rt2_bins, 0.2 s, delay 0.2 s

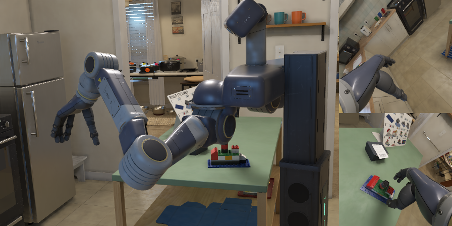R 318 -442 991, 1 0 -100, 46 -89 0, 65, tips 15 7 124, 24 88 125, 6 86 125, -10 41 60, -22 40 55. L 413 378 1136, 0 0 -100, -100 0 0, 96, tips 15 12 123, 21 -106 124, 4 -106 125, -13 -107 122, -28 -104 102. Base. Camera -376 1179 1426, 51 -83 -20, -86 -51 -5

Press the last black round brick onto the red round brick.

0 116 139 129 128 128 128 68 128 128 128 128 128 128 128 128 128 128 128 128 128 128 128 128 128 128 128 128 128 0 128 128 128 128 128 128 128 128 128 128 128 128 128 128 128 128 128 128
